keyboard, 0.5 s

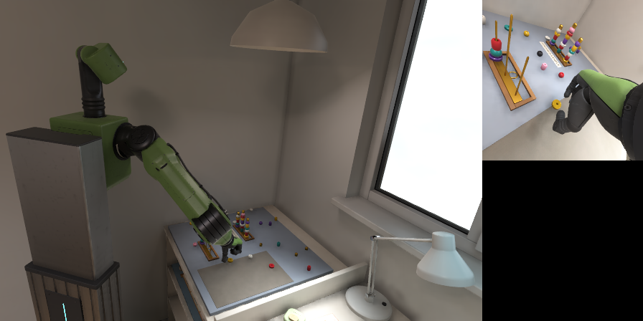R 7 818 1044, 1 100 2, 53 -3 85, 20, tips 17 23 106, 17 71 108, 6 44 74, -10 40 66. Base. Camera 1624, 2 33 94, 100 -7 0

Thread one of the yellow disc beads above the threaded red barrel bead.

> d1 f2 s1 e1
